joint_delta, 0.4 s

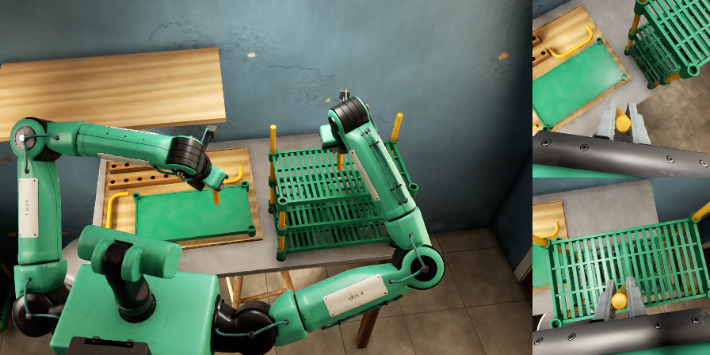R joints 128 67 -85 99 98 -106 21, 530 -432 403, 42 1 -91, 21 -97 9, 15. L joints 130 9 -82 105 -74 84 -110, 414 -118 359, 40 -21 -89, -50 -86 -2, 15. Torso joints 499. Base. Camera -435 -331 1363, 66 6 -75, 9 -100 0

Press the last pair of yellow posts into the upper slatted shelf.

R496562501412479490358485 L505381494358491503476485 T498 B500500500
